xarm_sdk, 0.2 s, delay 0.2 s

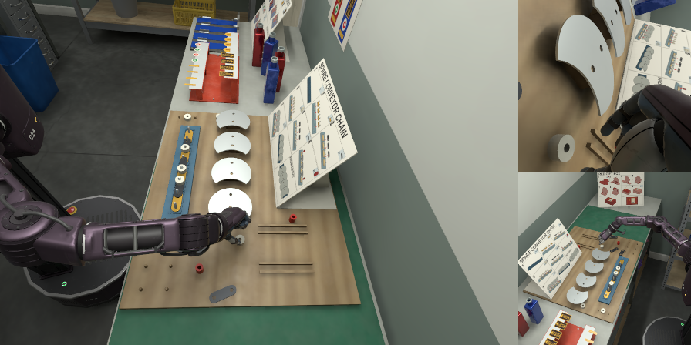R 609 -435 887, 43 -25 -87, 52 86 0, 22, tips 12 15 104, 12 64 105, 5 36 62, -8 34 56, -18 33 50. Base. Camera 500 -714 1527, 27 56 -78, 95 -31 11
arm.set_servo_cartesian([609.5, -435.2, 887.1, 179.8, 29.8, 148.9])
arm.set_gripper_position(236)
arm.move_thumb(12.4, 15.1, 104.5)
arm.move_index(12.2, 64.1, 104.8)
arm.move_middle(5.0, 36.1, 62.0)
arm.move_ring(-8.0, 34.0, 55.7)
arm.move_little(-18.1, 33.2, 50.3)
base.move(0.0, 0.0, 0.0)

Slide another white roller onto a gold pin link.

arm.set_servo_cartesian([609.3, -434.8, 857.2, 180.2, 30.1, 148.6])
arm.set_gripper_position(239)
arm.move_thumb(12.3, 14.4, 105.1)
arm.move_index(12.2, 64.0, 104.8)
arm.move_middle(5.0, 36.2, 62.2)
arm.move_ring(-8.0, 34.1, 55.7)
arm.move_little(-18.0, 33.2, 50.3)
base.move(0.1, -0.1, 0.0)
